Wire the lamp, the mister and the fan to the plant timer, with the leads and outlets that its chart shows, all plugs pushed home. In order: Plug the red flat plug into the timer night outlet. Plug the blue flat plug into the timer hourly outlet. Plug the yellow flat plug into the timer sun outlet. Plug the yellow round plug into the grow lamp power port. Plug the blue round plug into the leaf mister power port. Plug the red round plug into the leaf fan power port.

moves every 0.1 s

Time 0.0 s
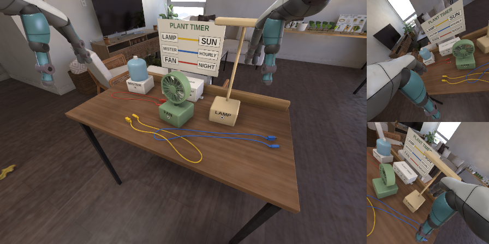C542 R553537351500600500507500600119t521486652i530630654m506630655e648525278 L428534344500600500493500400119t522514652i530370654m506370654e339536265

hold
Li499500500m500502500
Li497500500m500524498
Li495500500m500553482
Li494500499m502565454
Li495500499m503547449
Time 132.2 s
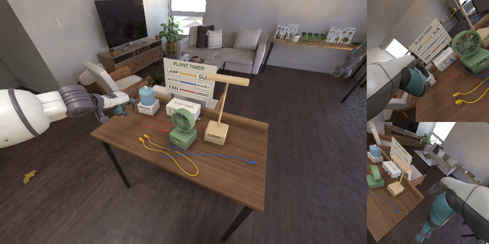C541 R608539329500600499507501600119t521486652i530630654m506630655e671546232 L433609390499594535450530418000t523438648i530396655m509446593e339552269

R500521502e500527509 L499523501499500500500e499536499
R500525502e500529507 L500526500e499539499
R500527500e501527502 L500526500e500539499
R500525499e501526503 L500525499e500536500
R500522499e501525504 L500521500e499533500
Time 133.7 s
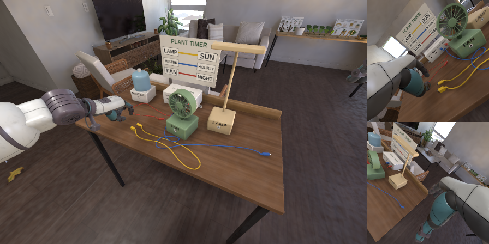C542 R607537317500600499507501600119t521486652i530630654m506630655e672546224 L432607378499594534451529418000t523438648i530396655m509446593e338564256

R500521499e501521499 L500520501501500500500e501530499
R500520499e501520499 L501520501e501530499
R500517499500500500500e500520503 L501516500e501529500
R500511499e500519507 L500510500e501526500
R500504500501500500500e500511505 L500504500e502518499
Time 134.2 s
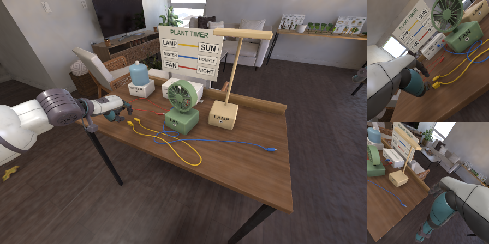C542 R607535314500600499507501600119t521486652i530630654m506630655e672545222 L432604375499594535451530418000t523438648i530396655m509446593e338567254

R500500500 Le502508500
L500499500501500501500
hold
L500501500500500500500
Lt498510504i500506500
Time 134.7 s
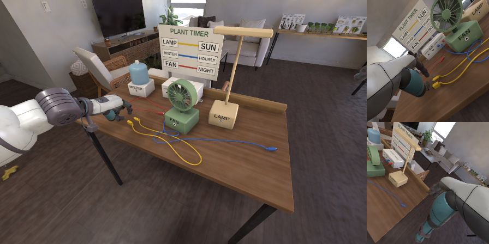C542 R607534314500600500507500600119t521486652i530630654m506630655e672546222 L432604375498593536450530419000t523438648i530396655m509446593e338569253

Li500514500
hold
hold
hold
hold
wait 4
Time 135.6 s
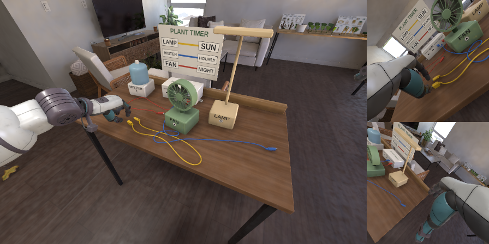C542 R607534314500600500507500600119t521486652i530630654m506630655e672546222 L432604375499593536450530419000t521447652i530410655m509446593e338569253

L505507505
L510514509
L511520509
L508521506
L504517503
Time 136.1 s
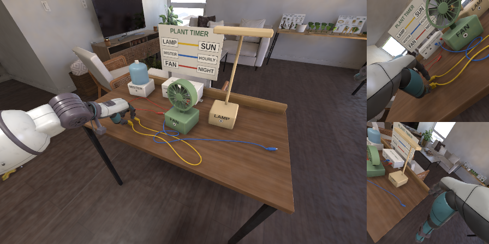C542 R607534314500600500507500600119t521486652i530630654m506630655e672546222 L436611378499594535450530418000t521447652i530410655m509446593e342575257

L501511501
hold
hold
hold
L501501502494501504500
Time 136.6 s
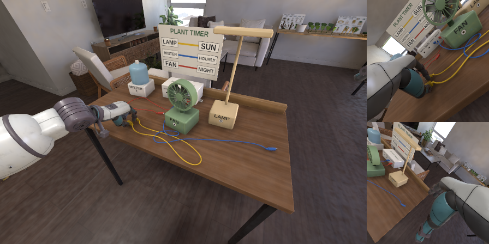C542 R607534314500600500507500600119t521486652i530630654m506630655e672546222 L436613379499593535450530419000t521447651i530410655m509446593e342577257

L502502503488502508500
L503501503490502507500
hold
hold
Lt501500500
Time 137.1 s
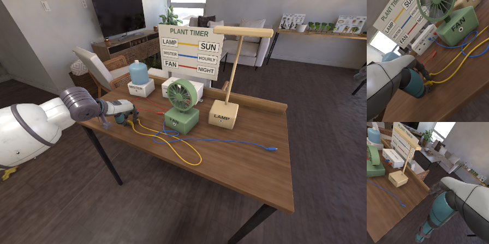C542 R607534314500600500507500600119t521486652i530630654m506630655e671546222 L436614379491597525447517417000t521447651i530410655m509446593e345577264

Lt502500500
Lt502499500
hold
L500502500
hold
Lt501501500
Lt501502500
Lt501503501
Lt501504501i501508501
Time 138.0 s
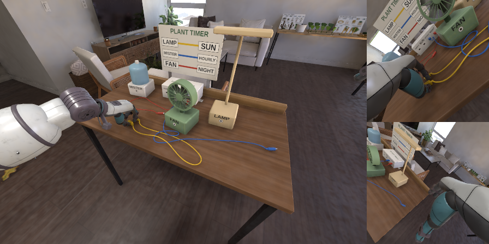C542 R607534314500600500507500600119t521486652i530630654m506630655e672546222 L436614379491597525447517417000t522446651i530410655m509446593e345577264

hold
Li500508501
Lt501503502i500508500
Li500508500
L499502500i500508500
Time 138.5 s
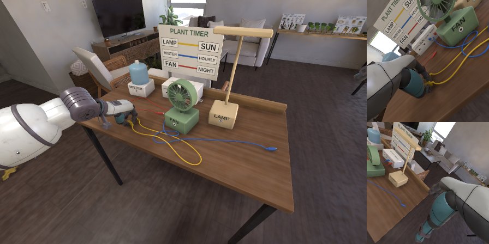C542 R607534314500600500507500600119t521486652i530630654m506630655e672546222 L436614379492596525447517417000t521447652i531420657m509446593e345577264

Li500508500
Lt502501501i500510499
Lt502500500i499510498
Lt502499500
Lt503498499
Lt503496498
Lt504495498
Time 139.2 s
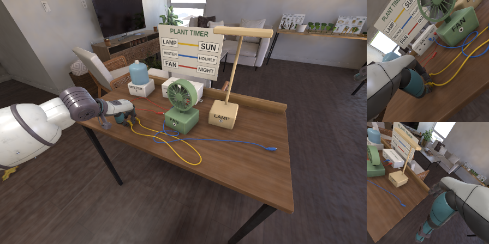C542 R607534314500600500507500600119t521486652i530630654m506630655e671546222 L436613379492596525447517417000t522449652i530423658m509446593e345577264

L499502500t504494497
L500499500t504492497
L496496502500501500500t504491497
L490496504500505500500
L486496505500510500500
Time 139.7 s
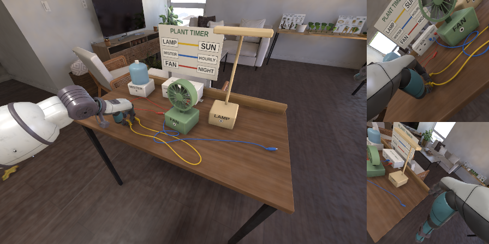C542 R607534314500600500507500600119t521486652i530630654m506630655e671546222 L435612380492596525445517418000t522448651i530423658m509446593e344575263

L486498505500515500500
L487498505500518500500
L488498505500519500500
L488498506500519500500
L488498506500519499500
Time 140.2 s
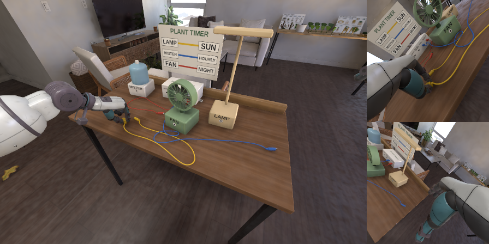C542 R607534314500600500507500600119t521486652i530630654m506630655e672546222 L428612382499596526422516439000t522448651i530422658m509446593e342571262

L488498506500519499500
L488498507500519500500e504501508
L489499507500519500500e507503513
L490499508499519500500e509506514
L490500508499519500500
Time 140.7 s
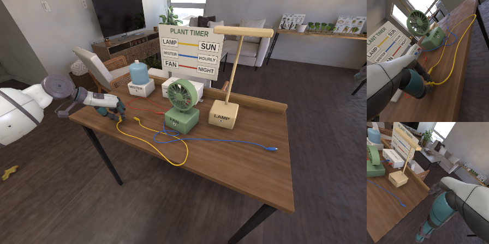C542 R607534314500600500507500600119t521486652i530630654m506630655e672546222 L423611386509596526406517469000t522448651i530422658m509446593e345572266

L490499509500519500500
L491500509500518501500
L493500510499518501500
L494500511499519501500
L495500512499519501500
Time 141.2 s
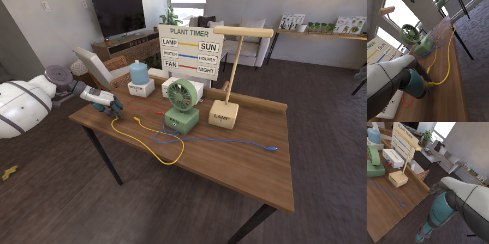C542 R607534314500600500507500600119t521486652i530630654m506630655e672546222 L419610390517596522401517502000t523448651i530422658m509446593e353576278

L496501513500519501500
L498501513500519501500e525496533
L500501513499519502500
L501500513499519502500
L502503513499516502500
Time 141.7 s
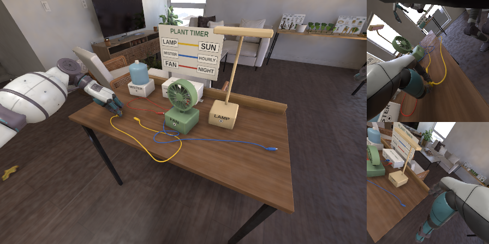C542 R607534314500600500507500600119t521486652i530630654m506630655e672546222 L418611397523596515408517536000t523448651i530422658m509446593e366575294

L502506513500511502500
L502507509500506502500
L501506504
L500503501
hold
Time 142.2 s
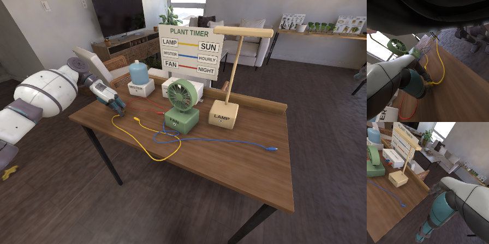C542 R607534314500600500507500600119t521486652i530630654m506630655e672546222 L419613400524596512413516546000t523448651i530422658m509446593e374574301

L500501500
hold
hold
L500501500
L500502500
